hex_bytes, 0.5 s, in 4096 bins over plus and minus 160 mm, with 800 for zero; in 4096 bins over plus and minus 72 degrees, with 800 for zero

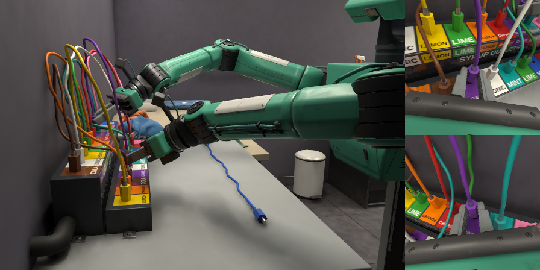R -284 180 919, -69 48 -54, -61 -1 79, 19. L -168 245 780, -84 47 28, 31 0 95, 20. Base. Camera 335, 0 23 97, 100 0 0

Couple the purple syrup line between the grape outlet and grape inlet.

7137FB876800800800FED714806871800800800FED800800800
